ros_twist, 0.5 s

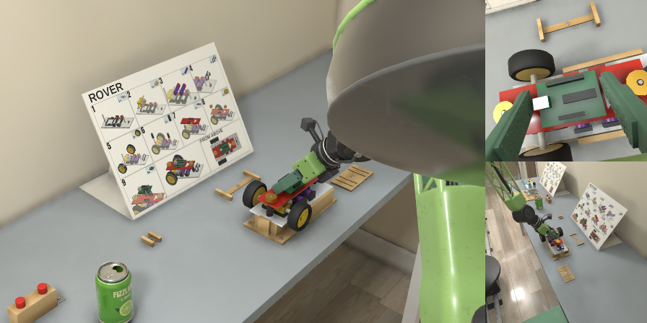R 846 -132 897, 58 29 -76, 45 -89 0, 75. Base. Camera -337 565 1794, 76 -37 -53, -42 -91 4

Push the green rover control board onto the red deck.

twist: {linear: {x: -0.001, y: 0.000, z: 0.028}, angular: {x: 0.00, y: 0.00, z: 0.00}}
gripper: {position: 0.080}
cmd_vel: {linear: {x: 0.000, y: 0.000}, angular: {z: 0.000}}
